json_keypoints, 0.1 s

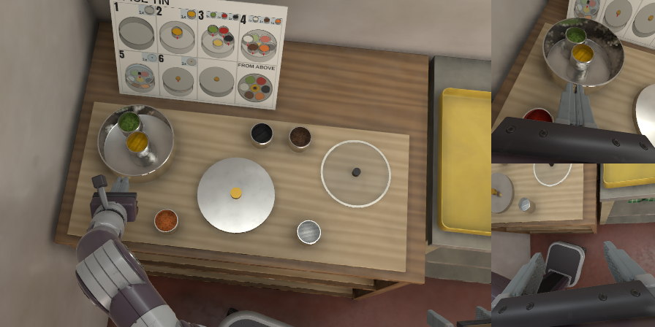R 310 -264 279, 30 31 -90, 41 -90 -18, 94. L 358 497 117, 68 25 -69, 34 -94 0, 3. Base. Camera 126 115 1423, 28 9 -96, 35 -94 1
{"right": {"points": [274.0, -302.0, 387.1, 286.8, -213.3, 289.1, 333.3, -315.4, 269.0]}, "left": {"points": [276.7, 467.8, 200.2, 361.8, 486.5, 116.9, 353.8, 508.5, 117.0]}, "base": [0.0, 0.0, 0.000]}

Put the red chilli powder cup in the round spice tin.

{"right": {"points": [273.9, -302.3, 387.3, 286.8, -213.4, 289.4, 333.3, -315.5, 269.2]}, "left": {"points": [247.8, 454.4, 193.6, 332.6, 472.6, 109.5, 323.0, 497.5, 109.5]}, "base": [0.1, -0.2, 0.000]}
